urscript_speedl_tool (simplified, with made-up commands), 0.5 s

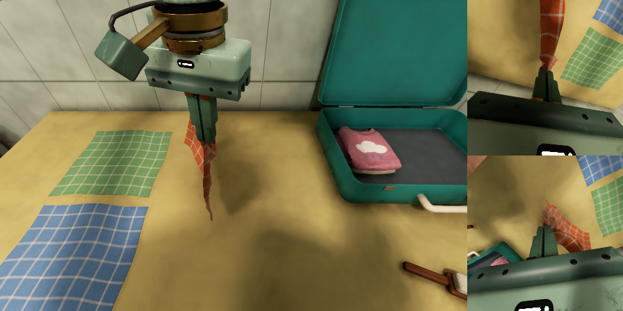R -40 192 232, 0 100 0, -95 1 32, 2. L -80 191 406, 0 100 8, -100 1 -9, 2. Base. Head 0 46. Camera 1256, 0 72 69, 100 0 0

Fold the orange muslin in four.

right: speedl(in_tool([0.081, 0.057, 0.006, 0.01, 0.00, -0.48]), a=5)
right: rq_move(255)
left: speedl(in_tool([-0.006, 0.013, 0.006, 0.02, -0.03, 0.16]), a=5)
left: rq_move(255)
set_base([0.000, 0.000, 0.000])
set_head([0.00, 0.00])
